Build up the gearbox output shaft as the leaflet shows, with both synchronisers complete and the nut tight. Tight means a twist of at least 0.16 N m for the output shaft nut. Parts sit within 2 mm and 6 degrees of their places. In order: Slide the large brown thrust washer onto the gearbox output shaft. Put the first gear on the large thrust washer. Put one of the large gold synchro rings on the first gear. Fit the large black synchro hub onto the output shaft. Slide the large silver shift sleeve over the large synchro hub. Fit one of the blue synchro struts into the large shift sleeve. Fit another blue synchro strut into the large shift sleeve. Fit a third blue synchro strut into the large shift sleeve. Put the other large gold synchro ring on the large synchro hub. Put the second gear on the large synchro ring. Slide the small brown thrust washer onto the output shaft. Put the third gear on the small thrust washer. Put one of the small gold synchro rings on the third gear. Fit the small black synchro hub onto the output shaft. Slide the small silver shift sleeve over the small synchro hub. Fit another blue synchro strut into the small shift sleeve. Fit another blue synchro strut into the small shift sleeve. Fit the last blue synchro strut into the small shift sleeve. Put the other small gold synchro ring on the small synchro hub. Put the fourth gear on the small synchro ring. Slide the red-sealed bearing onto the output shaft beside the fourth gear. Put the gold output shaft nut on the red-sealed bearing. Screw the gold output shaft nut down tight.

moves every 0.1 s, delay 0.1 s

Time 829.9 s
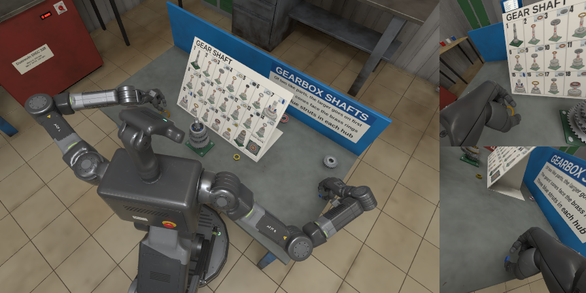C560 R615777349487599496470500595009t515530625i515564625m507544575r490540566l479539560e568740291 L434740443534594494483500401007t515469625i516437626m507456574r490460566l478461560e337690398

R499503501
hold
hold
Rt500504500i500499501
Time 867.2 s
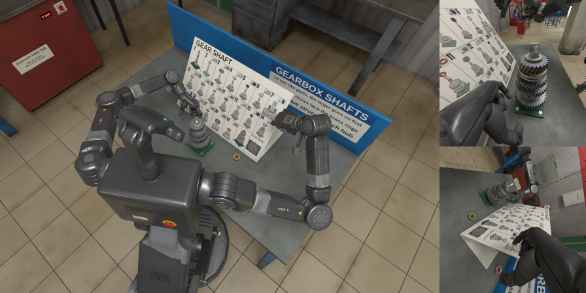C560 R571719397521591537414499551047t515504625i515589626m507543574r490540566l479539559e582724312 L464760439491586450402500518039t516490615i515416616m506456574r490460566l478461560e387711421

R549530512i500497500
R544535522t500502500i500496500
R532538533t500515499i501484499m500500497r500500498l501500498
R521539542t500502500i500501500m499500500r500500501l501500500
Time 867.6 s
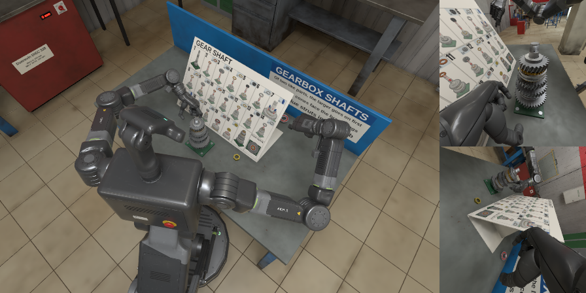C560 R590733404521591536414499551042t515507624i515584625m507544575r490540566l478539560e583723314 L464760439491586450402500518039t516490615i515416616m506456574r490460566l478461560e387711421

R509538547t500498500i500505500r500500501
R501536548m500500501l500500501
R493534551
R489533553
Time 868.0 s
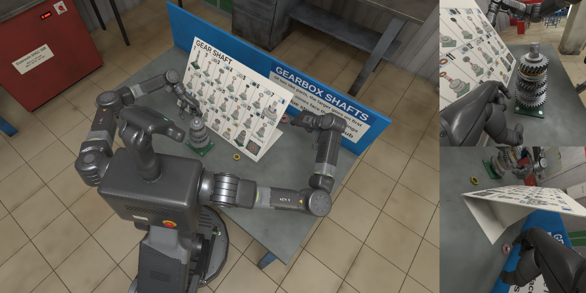C560 R594749422521591536414500551041t515508625i515586625m506544574r490540566l479539560e582725328 L464760439491586450402500518039t516490615i515416616m506456574r490460566l478461560e387711421

R486532552
R486531550
R488527545
R490521537
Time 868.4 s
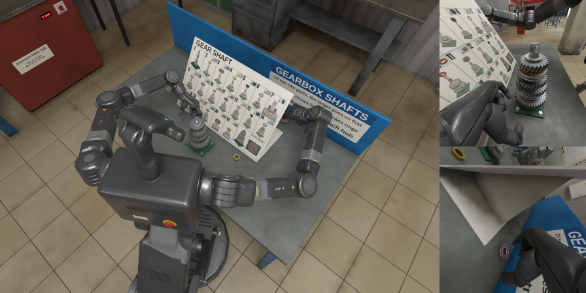C560 R589763443521591536414500551042t515508625i515586625m506544574r490540566l479539560e575732347 L464760439491586450402500518039t516490615i515416616m506456574r490460566l478461560e386711421

R492515527
R494509517
R496504508500500499500
R498500503
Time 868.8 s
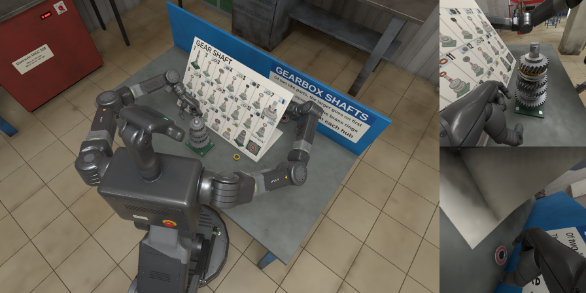C560 R587769453521591536414500551042t515508625i515586625m506544574r490540566l479539560e571733355 L464760439491586450402500518039t516490615i515416616m506456574r490460566l478461560e386711421

hold
hold
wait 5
R498503502
R497508505
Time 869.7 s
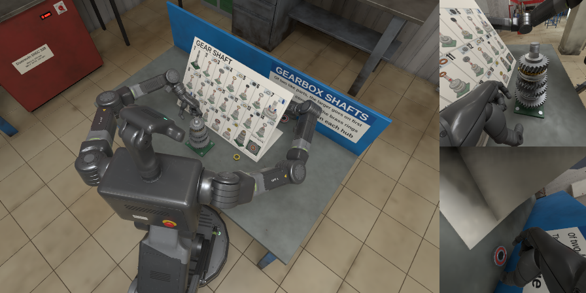C560 R587769453522591536414500551042t515508625i515586625m506544574r490540566l479539560e571733356 L464760439491586450402500518039t516490615i515416616m506456574r490460566l478461560e386711421

R496515508
R497518507
R498517504
R499512501
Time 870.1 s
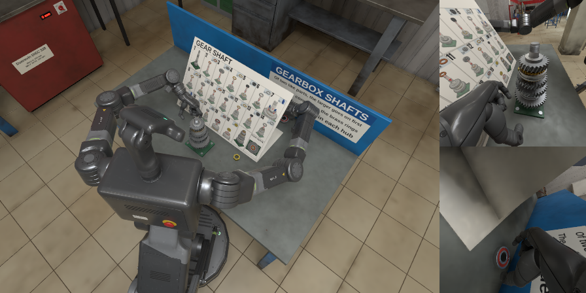C560 R586776456521591536414500551042t515508625i515586625m506544574r490540566l479539560e568735359 L464760439491586450402500518039t516490615i515416616m506456574r490460566l478461560e386711421

R499508500
R498506499
R499502499
hold
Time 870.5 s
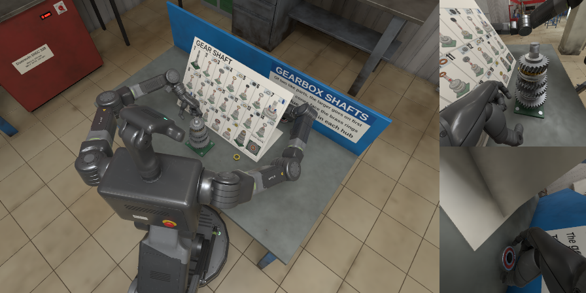C560 R586780456522591536414500551042t515508625i515586625m506544574r490540566l479539560e567736360 L464760439491586450402500518039t516490615i515416616m506456574r490460566l478461560e386711421

hold
Rt500504500i500497500
Rt500509500i500491500
Rt500512500i500488500
Rt500505500i500496500
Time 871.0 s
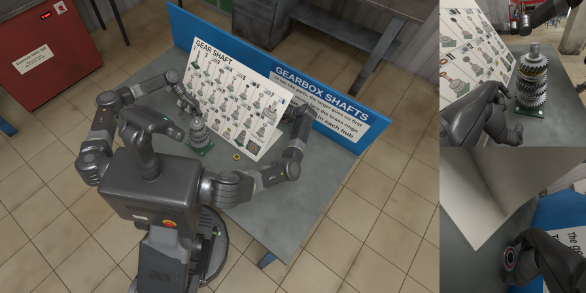C560 R586780456522591536414500551034t515513625i515580625m506544574r490540566l479539560e567736360 L464760439491586450402500518039t516490615i515416616m506456574r490460566l478461560e386711421

Rt501510499i501491499m500500497r500500497l500500498
Rt501518497i502483497l501500497
Rt501519496i502481496m500500497r500500497
Rt501522495i502477495m500500497r500500497l501501497
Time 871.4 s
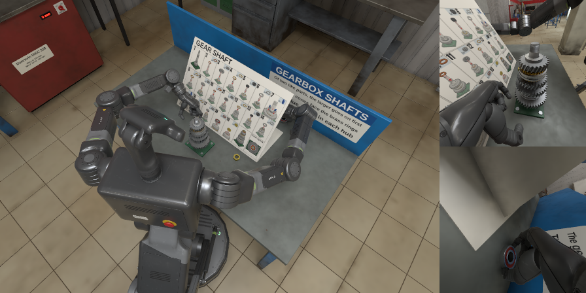C560 R586780456522591536414500551029t515517624i516577625m506544571r490540563l479539557e567736360 L464760439491586450402500518039t516490615i515416616m506456574r490460566l478461560e386711421

Rm500500497r500500497
Rm500500497r500500497l500500498
Rm500500497r500500497l500500498
hold
R499497499m500500497r500501497l500501498
R499494499
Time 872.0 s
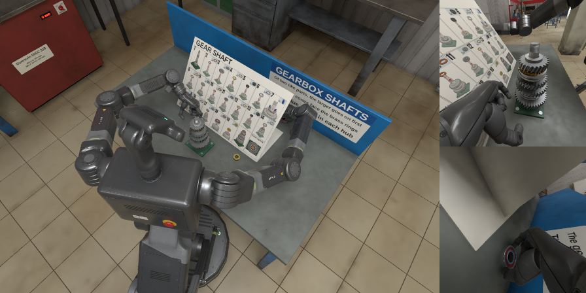C560 R586780456522591536414500551029t515517624i515577625m506544566r490540559l479540553e567736360 L464760439491586450402500518039t516490615i515416616m506456574r490460566l478461560e386711421

R499490499
R499485498m500501498r500501499l500501499
R500479494500499500500
R503472488500498500500
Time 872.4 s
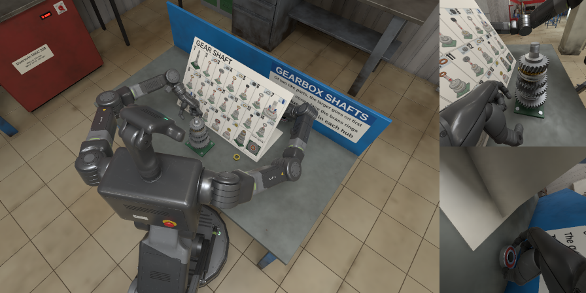C560 R586776456522591536414501551029t515517624i515577625m506544563r490541557l478541552e568734359 L464760439491586450402500518039t516490615i515416616m506456574r490460566l478461560e386711421

R506464479500496500500r499501499l500501499
R509458469500495500500
R512453462500494500500
R513452459500493500500
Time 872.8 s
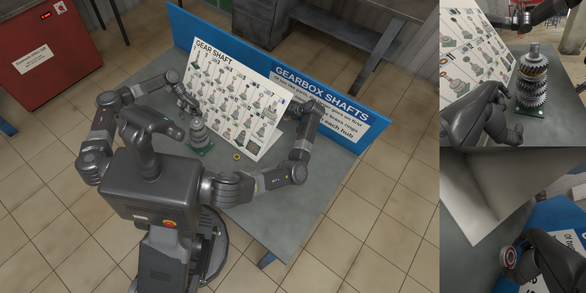C560 R589762447520591537411501546029t515517624i515577625m506545563r490542556l478542551e575730350 L464760439491586450402500518039t516490615i515416616m506456574r490460566l478461560e386711421

R513451459500492500500
R512450459500492500500
R509450458500492501500
R504452456500492501500
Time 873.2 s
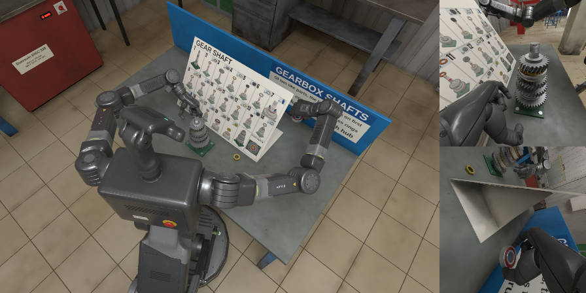C560 R595743431516590539407501536029t515517624i515577625m506545563r490542556l478542551e581722340 L464760439491586450402500518039t516490615i515416616m506456574r490460566l478461560e386711421

R495453455500491500500e512478471
R485456454499490500500
R473462456499490500500
R463469459500490501500
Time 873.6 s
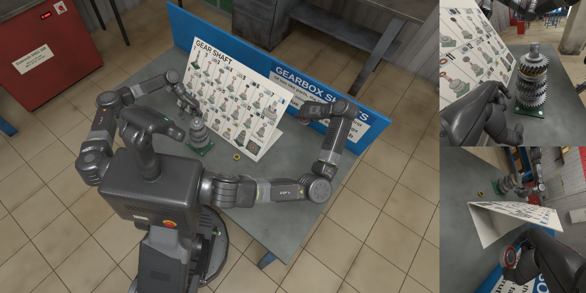C560 R592725413511591541403501524029t515517624i515577625m506545563r490542556l478542551e586714327 L464760439491586450402500518039t516490615i515416616m506456574r490460566l478461560e386711421

R453477463500490501500e501496470
R446485468499491501500e497512482
R441492473499492501500e494523493
R439496476500492501500e493525497
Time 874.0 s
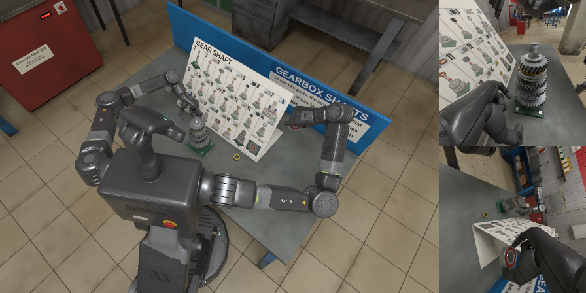C560 R574717399506591542401501512029t515517624i515577625m506545563r490542556l478542551e585717319 L464760439491586450402500518039t516490615i515416616m506456574r490460566l478461560e386711421

R438497478500492501500
R438499478500492501500
R438499480500492501500
R437499483500492501500
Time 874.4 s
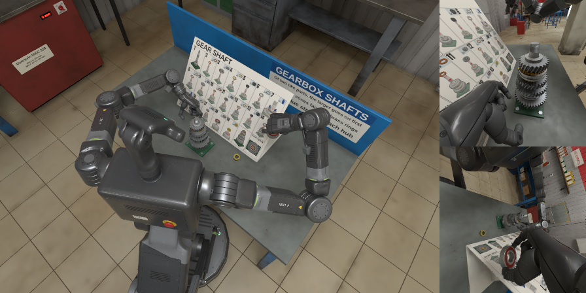C560 R549717390502591542400501501029t515517624i515577625m506545563r490542556l478542551e583723318 L464760439491586450402500518039t516490615i515416616m506456574r490460566l478461560e387711421

R440498489500493501500
R446498497500494501500
R452498502500494501500
R459498504500495502500e506472513
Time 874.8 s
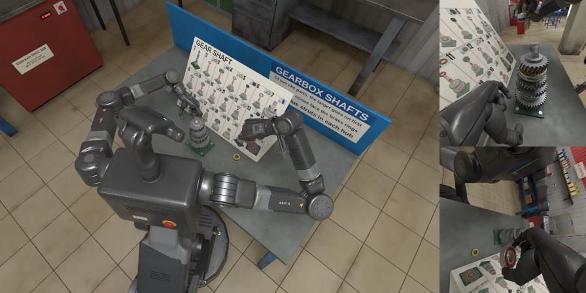C560 R527717387498591542400502492029t515517624i515577625m506545563r490542556l478542551e586713320 L464760439491586450402500518039t516490615i515416616m506456574r490460566l478461560e387711421

R465498507500495502500e501500530
R468498511501496502500e494517545
R468498512501495501500e491518550
R465498517500495500500
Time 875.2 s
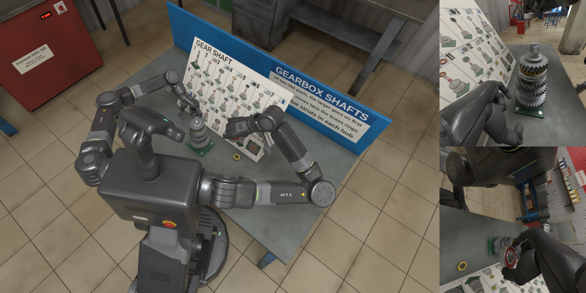C560 R513717389494591542401500485029t515517624i515577625m506545563r490542556l478542551e584716336 L464760439491586450402500518039t516490615i515416616m506456574r490460566l478461560e387711421

R456498525500494500500
R450497534500493501500
R448498539500493500500
R452498539501493500500
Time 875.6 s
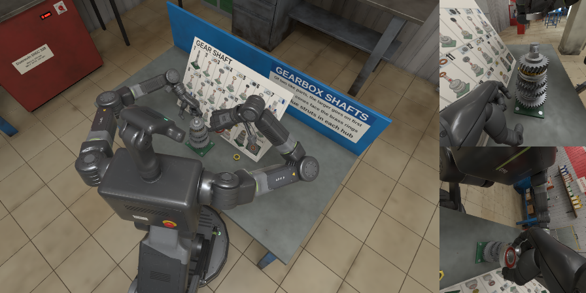C560 R496717400490591540403500476029t515517624i515577625m506545563r490542556l478542551e572720364 L464760439491586450402500518039t516490615i515416616m506456574r490460566l478461560e386711421

R456498536501493500500
R463501530501494501500
R472507523501496501500
R482512515501498501500
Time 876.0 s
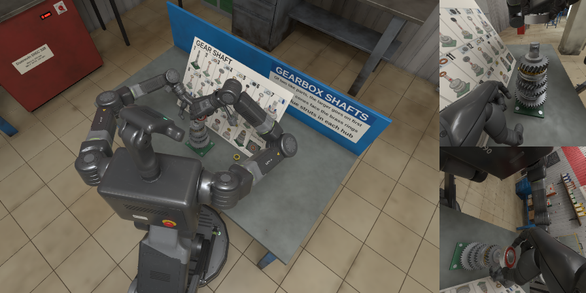C560 R479718414487591539405501468029t515517624i515577625m506545563r490542556l478542551e559721380 L464760439491586450402500518039t516490615i515416616m506456574r490460566l478461560e386711421

R492515507
R498512502
hold
hold
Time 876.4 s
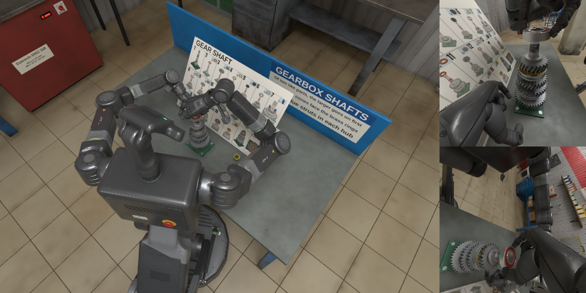C560 R475723417486591540406500467029t515517624i515577625m506545563r490542556l478542551e557724380 L464760439491586450402500518039t516490615i515416616m506456574r490460566l478461560e386711421

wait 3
R500499499
hold
R500499499
hold
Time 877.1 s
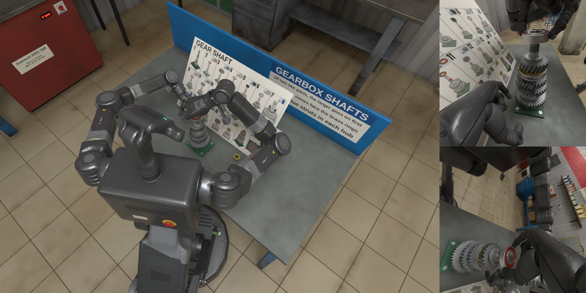C560 R476723417486591540406500467029t515517624i515577625m506545563r490542556l478542551e557724380 L464760439491586450402500518039t516490615i515416616m506456574r490460566l478461560e386711421

hold
R500504498
R501509497
R500511497
R500510498
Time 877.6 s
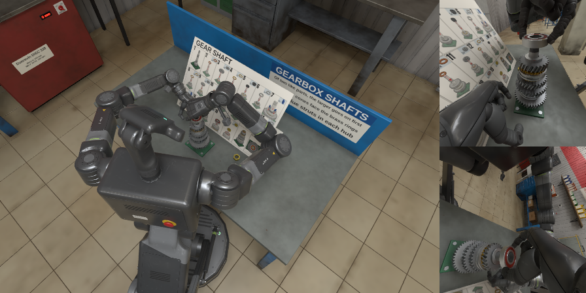C560 R476726417486591540406500467029t515517624i515577625m506545563r490542556l478542551e558726378 L464760439491586450402500518039t516490615i515416616m506456574r490460566l478461560e386711421

R499508499
R500507499t500517497i502483497r500501500
Rt500506499i501494499r500501500
Rt500499500i500501500r500499500
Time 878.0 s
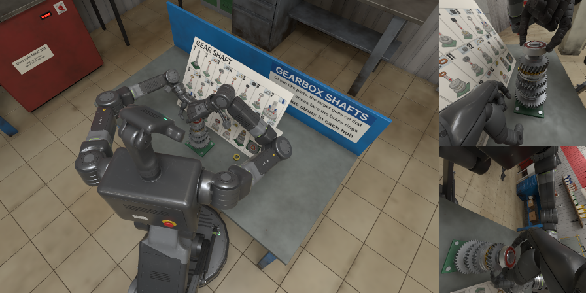C560 R476729417486591540406500467030t515516624i515578625m506545563r490543556l478542551e559727377 L464760439491586450402500518039t516490615i515416616m506456574r490460566l478461560e386711421

Ri500501500r500499500
Rt501498500i500501500
Rt501498500i500502500
Rt500496500i500503500
Rt500497500
Ri500501500m500499504r500500503l500498503
Rm500498507r500499503l500499503
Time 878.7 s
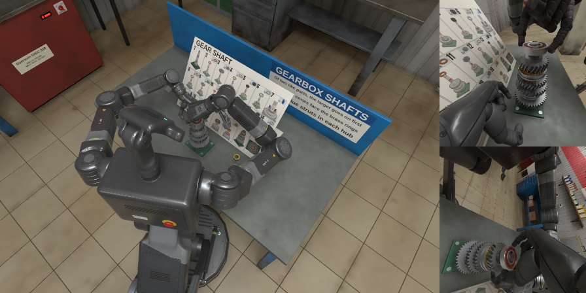C560 R476730417486591540406500467037t515511624i515582625m506544564r490542557l478542551e559727377 L464760439491586450402500518039t516490615i515416616m506456574r490460566l478461560e386711421

Rm500498507r500499507l500499503
R499497500498500499500m500500506l501498504
R498495501495500498500m500501505
R498493502491500497500r500500502l501499503
